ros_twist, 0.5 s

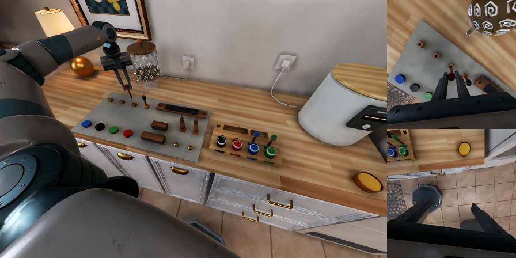R 370 -424 1227, 0 0 -100, 0 -100 0, 128. L 525 694 1056, 0 0 -100, 86 -50 0, 22. Base. Head 30 50. Camera 120 39 1503, 56 32 -77, 50 -87 0

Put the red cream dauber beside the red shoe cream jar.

right_twist: {linear: {x: 0.000, y: 0.000, z: 0.000}, angular: {x: 0.00, y: 0.00, z: 0.00}}
right_gripper: {position: 0.128}
left_twist: {linear: {x: 0.014, y: -0.166, z: 0.065}, angular: {x: 0.00, y: 0.00, z: 0.00}}
left_gripper: {position: 0.000}
cmd_vel: {linear: {x: 0.000, y: 0.000}, angular: {z: 0.000}}
head: {pan: 0.00, tilt: 0.00}
